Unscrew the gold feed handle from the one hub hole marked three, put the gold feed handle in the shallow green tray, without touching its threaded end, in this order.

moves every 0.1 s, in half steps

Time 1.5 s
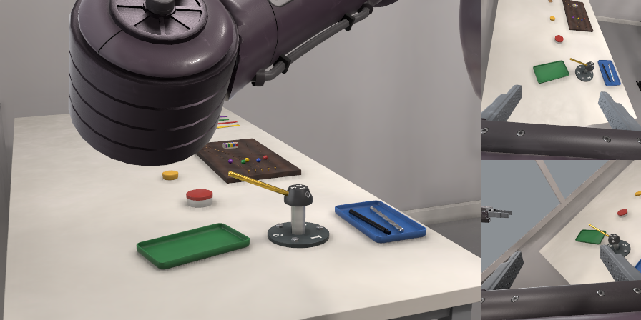C515 R592518490405528514526542587110e714512430 L480517454502565576598484511110e488513341

R502498498 L500498498
R502504498 L500504498
R501516496e500518500 L502516498e500516500
R501530496e500534500 L503530496e498534502
R500542498e500544500 L501542496e500542500
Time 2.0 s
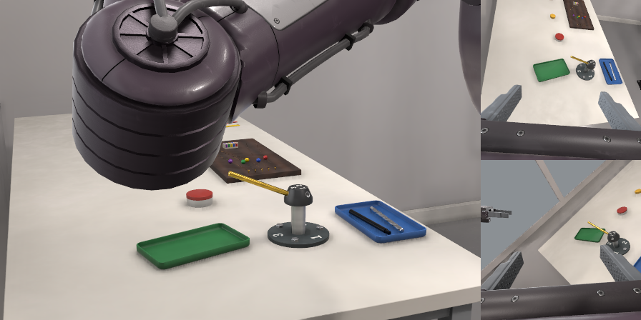C515 R592522489405528514526542587110e714515430 L480521454502565576598484511110e488516341

R502548498e500544498 L500548498e505542497
R502546498e500542498 L500546498e505542497
R500540498e500540500 L502540498e500540500
R501538496e500540500 L502538498e500538500
R503534496e500538500 L500534498e498536500
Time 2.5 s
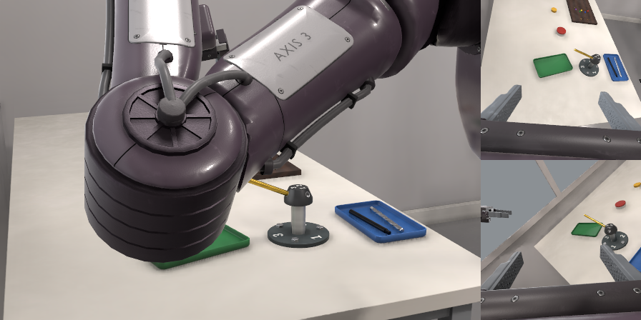C515 R592536490405528514526542587110e714527430 L480534454502565576598484511110e489528341

R502536498e500538502 L501534496e498538502
R500536498e500540502 L503536496e498538502
R500530498e500538502 L502530498e493536503
R501516496e499528504 L500516498e491526507
hold
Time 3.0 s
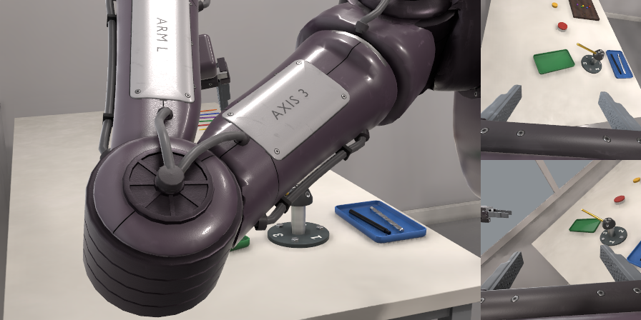C515 R592543489405528514526542587110e714537430 L480542454502565576598484511110e488537341

hold
R502500498
hold
L502500498500500500460
L502508512500504502460e494484497
L501518533500510502460e482464499
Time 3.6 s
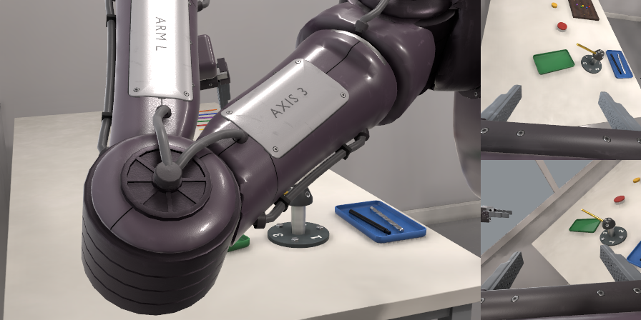C515 R592543490405528514526542587110e714537430 L480542455503565576598485510110e487536341

L499530559499520504500
L500540581501530508500
L500546593502538510460
L502550595502546512460e435462579
L504550594506552513468e440462590
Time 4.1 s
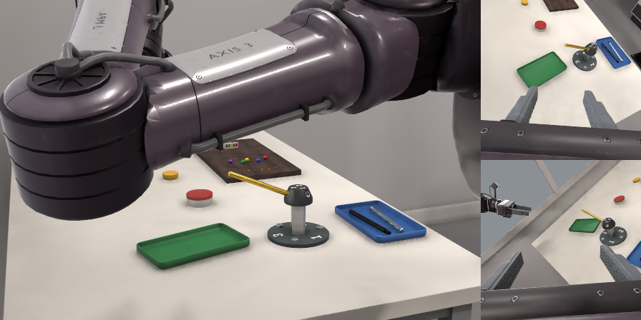C515 R592543490405529514526542587110e714537430 L479554478521566572597492479057e471524355

L506546592510556514500e446458599
L508546590514562512500
L510546593518566513500
L512548591523568512500
L515544587529570509500
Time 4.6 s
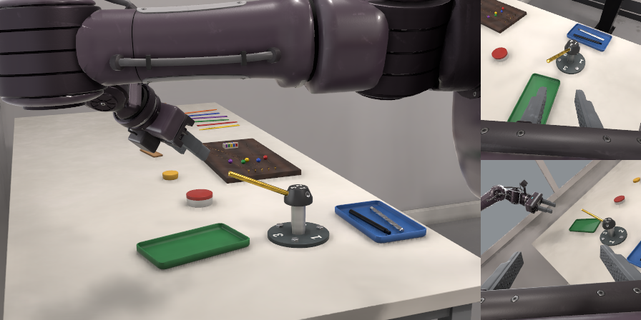C515 R592543490405529514526542587110e714536430 L481568504554561558568509428040e460512388

L518542582534568505500
L523540576536566504500
L526536567536560502500
L530530555535550497500
L532526539529538496500
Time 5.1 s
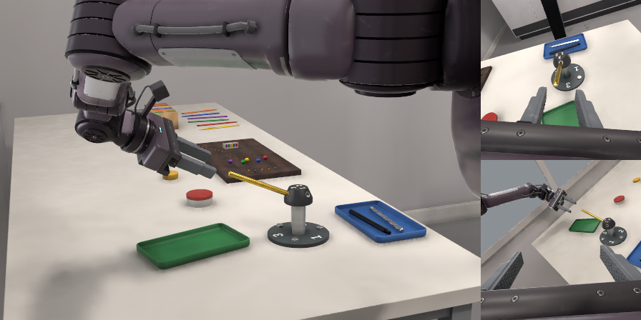C515 R592543490405529514526542587110e714536430 L487579524581547535517538409040e468514428

L530522527521526497500
L526516516512514498500
L523510510
L516504504
hold
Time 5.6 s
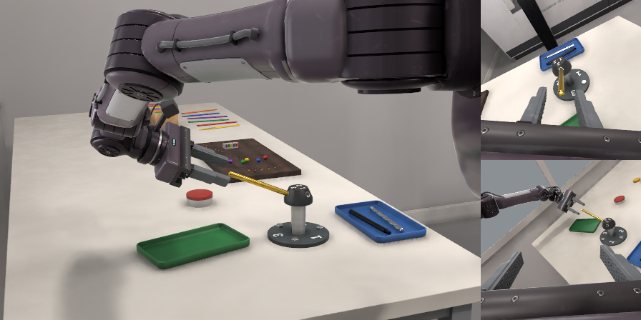C515 R592543490405529514526542587110e715536430 L493584529586542528506547412040e474520437

hold
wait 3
L503496496
hold
hold
L503498496502502500500
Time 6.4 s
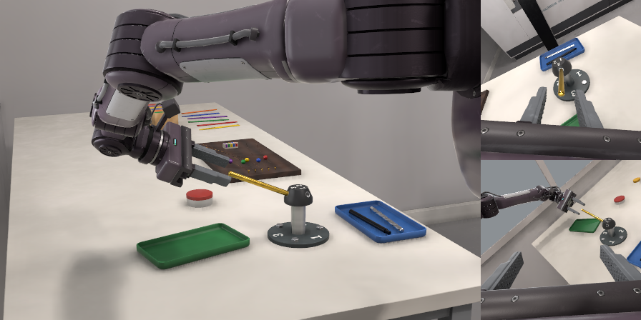C515 R592543490405528514526542587110e715536430 L493584529586542528506547412040e474520437

L510500500508504503500
L518504501515508506460
L518504501516508504500
L514502500510504503500
L508502499506502501500
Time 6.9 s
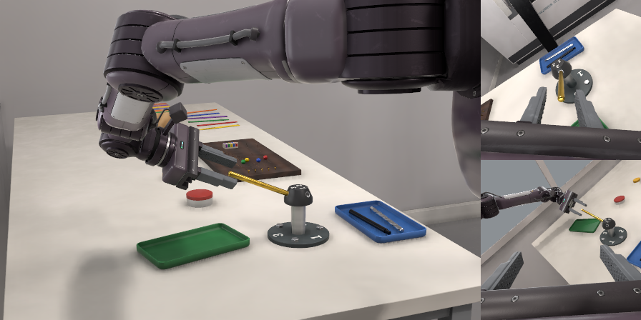C515 R592543490405528514526542587110e715536430 L497585530586543528500555417035e474520437

hold
hold
hold
hold
hold
L501496496459480488500
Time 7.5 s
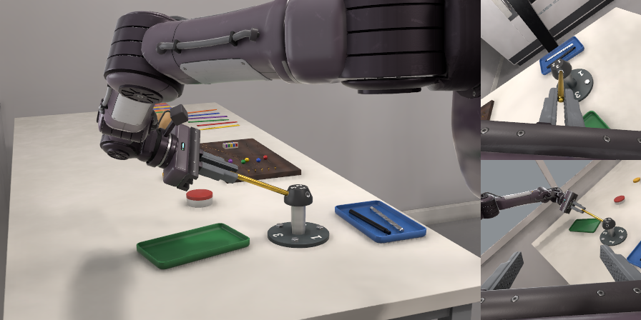C515 R592543490405528514526542587110e715536430 L497585530586542528500556417009e474521437

L501498496419460475500
L500498498408454470500
L503498496408454470500
L503498496408454470500
L503498496408454470500
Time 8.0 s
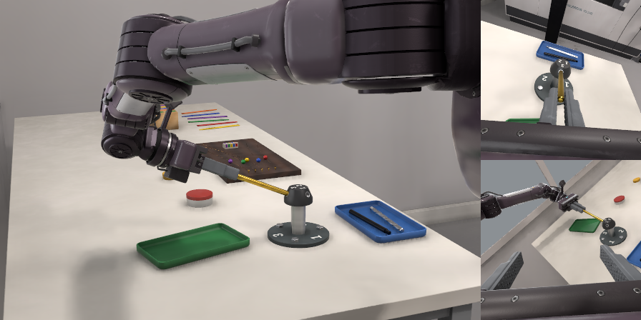C515 R592543490405529514526542587110e715536430 L497585530586542528542472414009e476522440

L503498496408454470500
L503498494408454470500
L503498494408454470500
L503498494406454469500
L503496494406454469500
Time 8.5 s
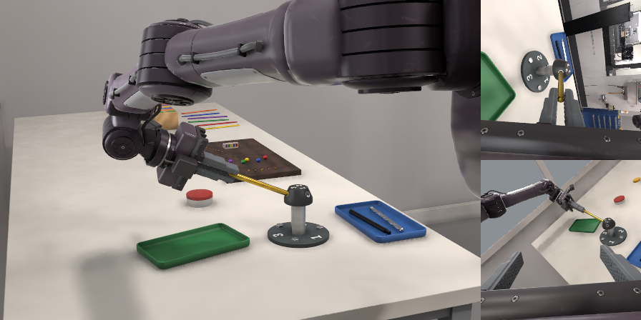C515 R592543490405529514526542587110e715536430 L497585531586542528546411493009e482524446

L503496494408456470500e545512537
L503496494408456470500
L503496494407454472500
L503494494407454472500
L503494494408454470500
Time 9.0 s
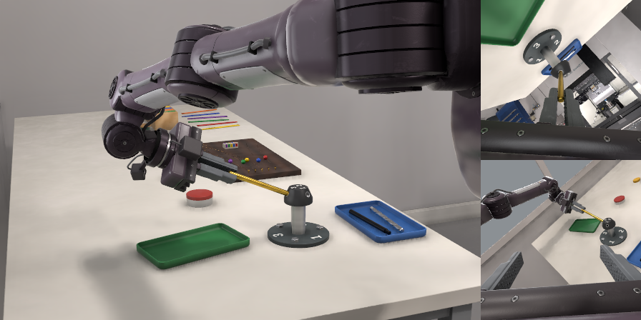C515 R592543490405529514526542587110e715536430 L496585530586543528504439579009e490526453

L505494495408454470500e504502503
L505494495408454470500
L503494494408454470500e504502501
L503494494408454470500e498500498
L503494496408454470500
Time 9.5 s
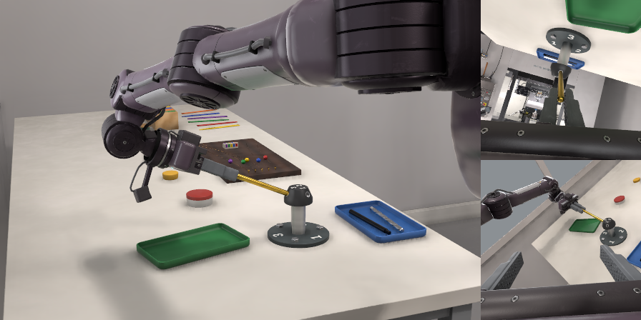C515 R592543490405529514526542587110e715536430 L496585530586543528458527586009e490526453

L503494496408454468500e500502500
L503494496408452468500
L503494496408452470500e502502500
L502494498408454470500e498500500
L502494498410456470500
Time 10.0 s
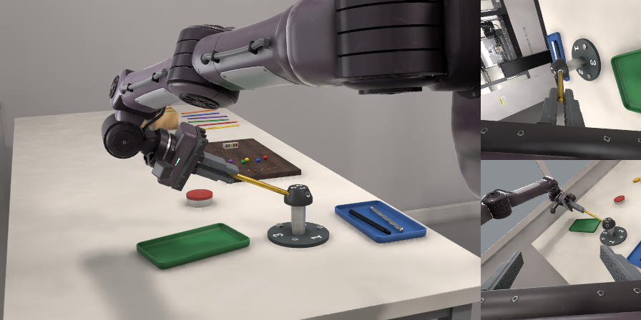C515 R592543490405529514526542587110e715536430 L496585530586543528452586517009e490526453

L502496498425462474500e500502502
L502496498444470481500
L502496498469484489500
L502496498490494497500
hold
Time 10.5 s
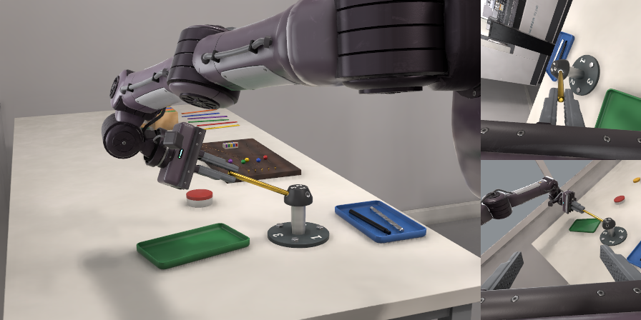C515 R592543490405528514526542587110e714536430 L497585530586542528471586459009e491526453

hold
L503498496500500500500
hold
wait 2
L503498496500500500500
hold
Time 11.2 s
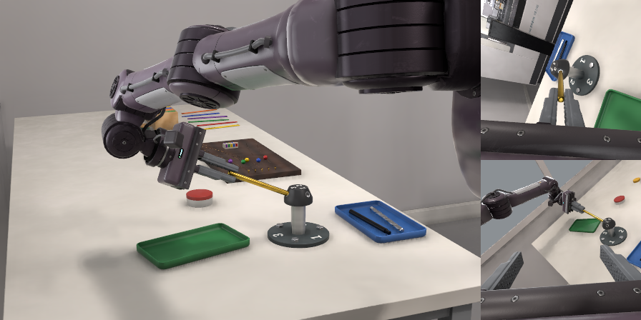C515 R592543490405528514526542587110e715536430 L497585530586542528471586458009e491526453

hold
hold
L503498496502500500513
hold
L502498498504502501500
hold
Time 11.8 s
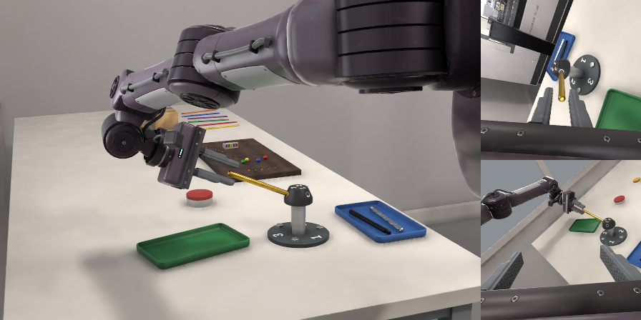C515 R592543490405528514526542587110e715536430 L497585531586542528471587459022e491526453

L503498496508502503500
L503498494541518512500
L501498494577538524500
L501498496592544530500
L501498496594544531500
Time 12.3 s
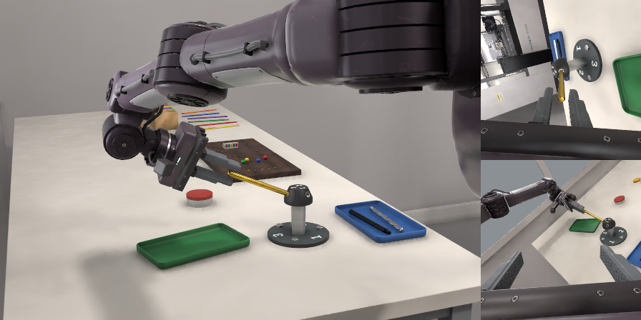C515 R592543490405528514526542587110e715536430 L497585531586542529452585522022e486525450

L501498494592546530500
L501498494592546530500
L503498496594544531500
L502498498594544531500
L500496498592544530500
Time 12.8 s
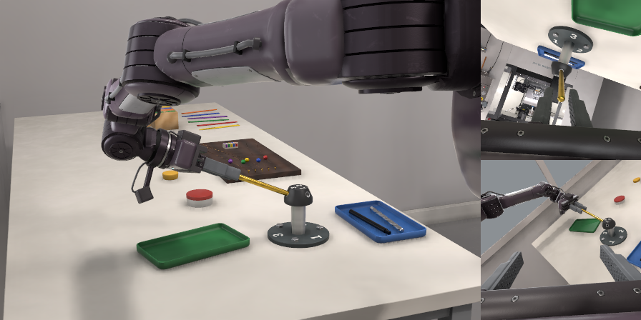C515 R592543490405528514526542587110e715536430 L497585530586542528463514592022e478523442

L501496496592544530500
L503498496594546531500
L500498498594546531500
L500498498592544530500
L503498496592544530500
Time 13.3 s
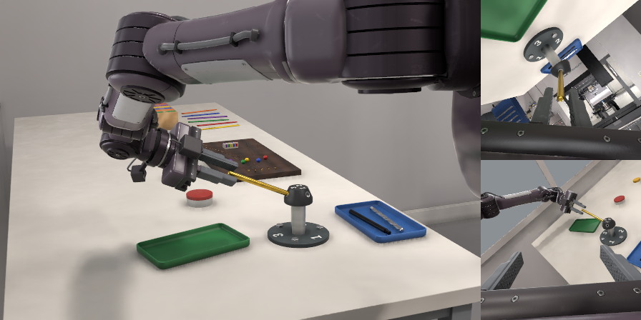C515 R592543490405528514526542587110e715536430 L497585530586542528512430570022e474521438

L503498496594544531500
L502498498594546531500
L500498498592546530500
L500498498593546528500
L503498496593544528500
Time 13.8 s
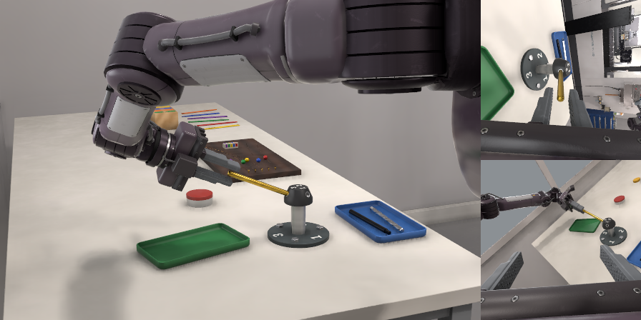C515 R592543490405528514526542587110e715536430 L497585530586542528548415478022e474522437

L503498496592544530500
L503496496594546531500
L502496498595546529500
L502498498593546528500
L503498496592546530500
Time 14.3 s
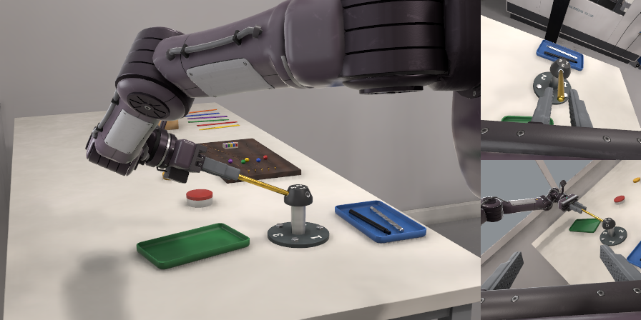C515 R592543490405529514526542587110e715536430 L496585530586542528537486408022e477526440

L503496496594546531500
L503496496591544528478
L505498497575536524500
L505498497556528519500
L503498496531516509500
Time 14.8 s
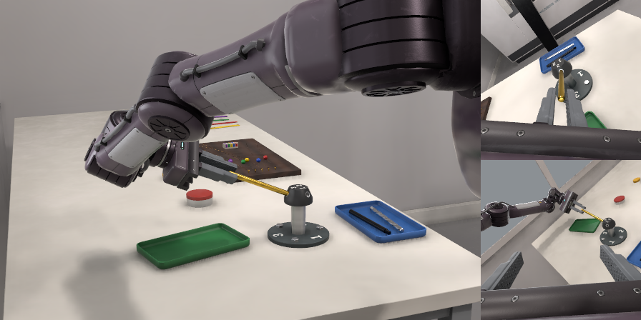C515 R592543490405528514526542587110e715536430 L497585530586542528500555417010e482534443

hold
hold
hold
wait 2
L503496496461480488500
L503496496421460476500e479468491
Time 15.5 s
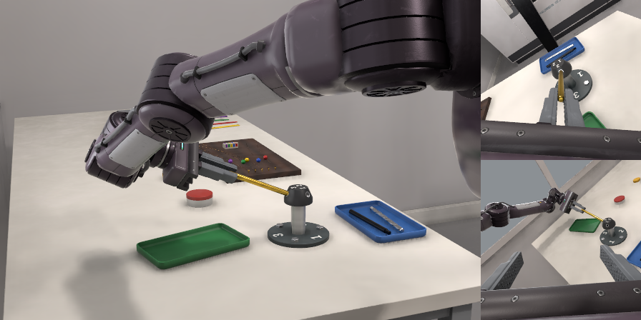C515 R592543490405528514526542587110e714536430 L497585530586542528507546411009e482533443

L503496496408454470500
L503496496406454469500
L503496496406454469500
L503496496408454470500
L503496496408454470500
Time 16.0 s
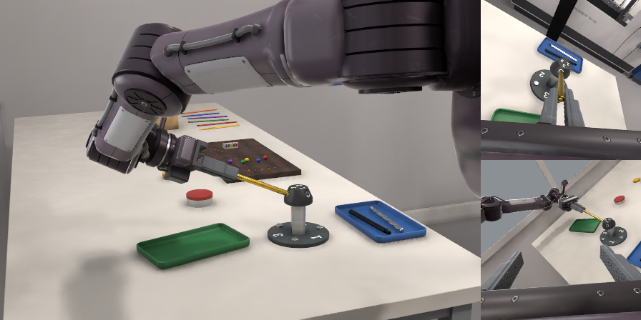C515 R592543490405528514526542587110e715536430 L496585530586542528545463419009e476524439

L503496496408454470500
L503496496408456470500
L503496496408456470500
L503496496408454470500
L503496496410454470500
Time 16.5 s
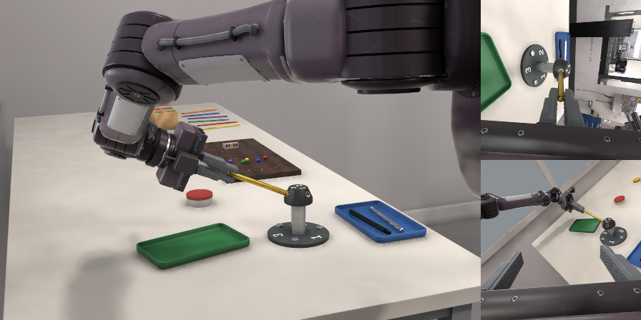C515 R592543490405529514526542587110e715536430 L496585530586542528540409513009e474521437

L503496496410454470500
L503496496408456470500
L503496496408456470500
L503496496408454470500
L503496496408454470500
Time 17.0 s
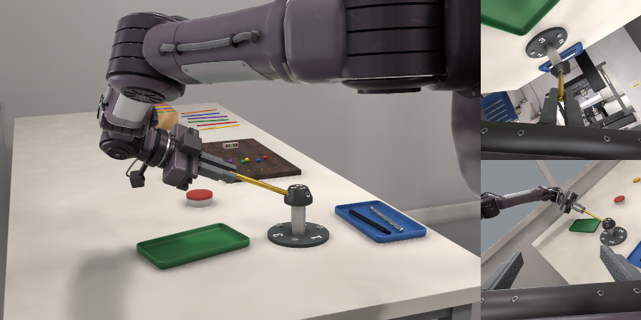C515 R592543490405529514526542587110e715536430 L496585530586542529493454589009e474521438

L503496496408454470500
L503496496406454469500
L503496496408454470500
L503496496408454470500
L503496496408454468500
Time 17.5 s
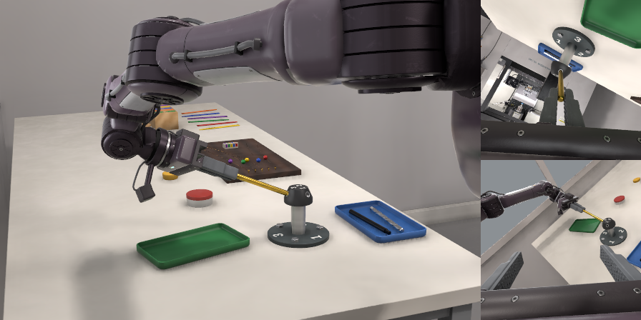C515 R592543490405529514526542587110e715536430 L496585530586543528453545576009e479523443

L503496496408454470500
L503496496408454470500
L503496496408454470500
L503496496412456470500
L503496496425464474500
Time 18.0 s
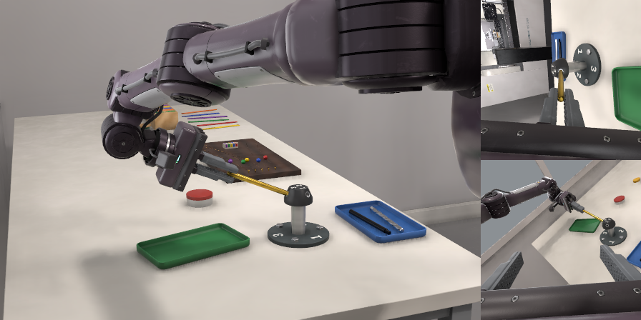C515 R592543490405528514526542587110e715536430 L496585530586542528459591488009e488525451

L503496496444472481513
L503496496469484489500
hold
hold
hold
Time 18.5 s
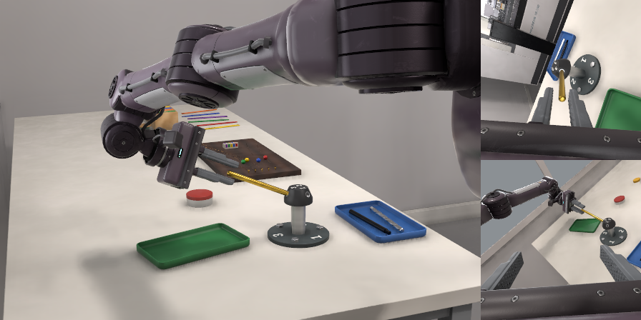C515 R592543490405528514526542587110e715536430 L496585530586542528471587459022e490526453

hold
hold
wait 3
L503498494
L503498492
hold
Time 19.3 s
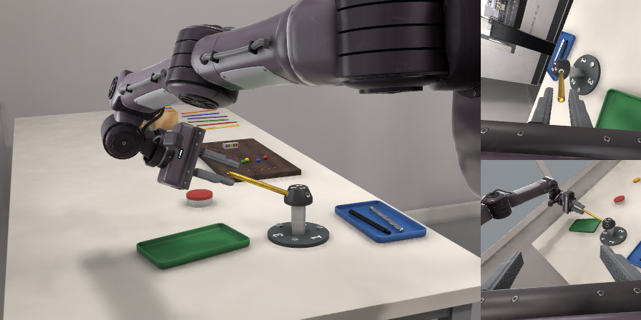C515 R592543490405528514526542587110e715536430 L496585530586542528471587459022e490526453

hold
hold
L500498498540520514500e500500500
L500498498581540527500
L503498496592544530500
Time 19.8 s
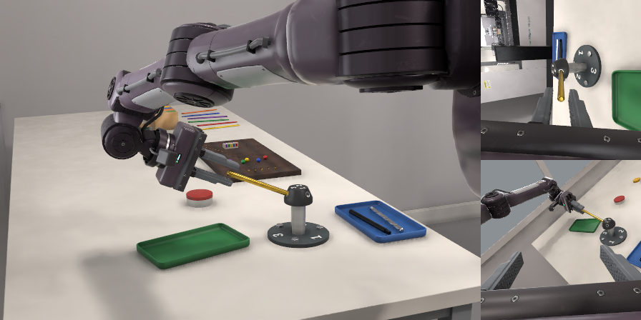C515 R592543490405528514526542587110e715536430 L496585530586542528456590502022e488525451

L503496494594544531500
L501496496594546531500
L501498496594546531500
L503498496592546530500
L503498496592546530500
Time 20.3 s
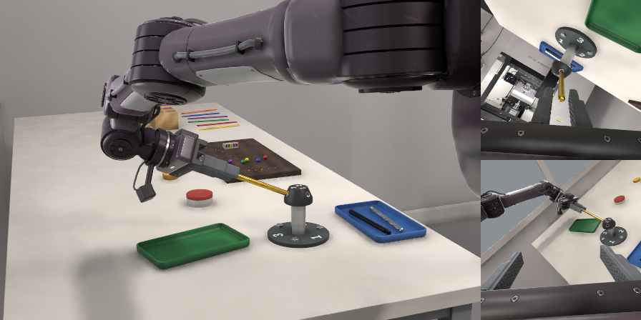C515 R592543490405528514526542587110e715536430 L496585530586542528457533584022e479523444

L503498496594544531500
L501498496594544531500
L500496498592544530500
L500496498592544530500
L502498498594546531500
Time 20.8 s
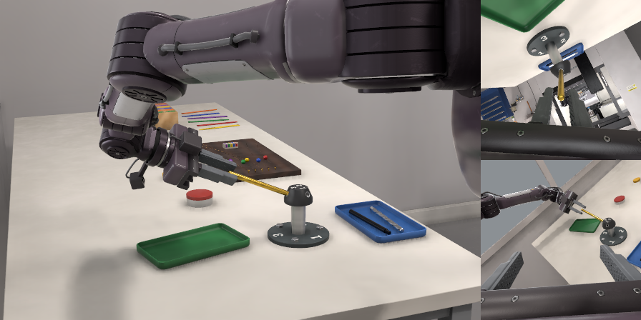C515 R592543490405528514526542587110e715536430 L496585530586542528501443582022e474521438

L503498496594546531500
L503498496592544530500
L500498498593544528500
L500498498593546528500
L503498496592546530500
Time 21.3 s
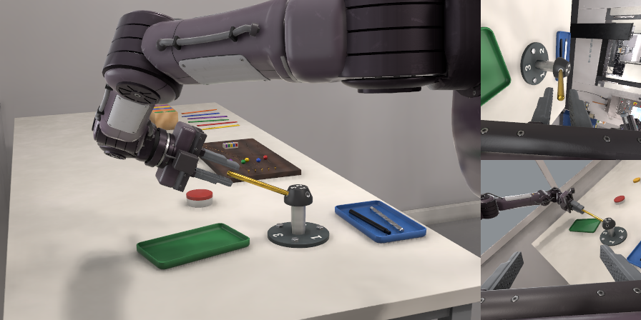C515 R592543490405528514526542587110e715536430 L496585530586542528544410498022e474521437

L502498498594546531500
L502496498595544529500
L503498496593544528500
L501498496592546530500
L503498496594546531500
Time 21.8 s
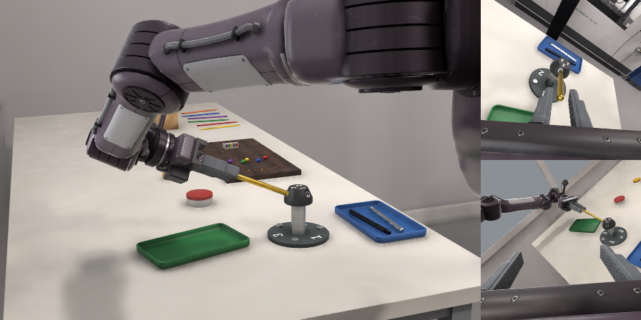C515 R592543490405528514526542587110e715536430 L496585530586542528543468416022e476524439

L504496499595546529500
L503498496592546530500
L503498496590544530478
L503498496575536524500
L503498496556528517500
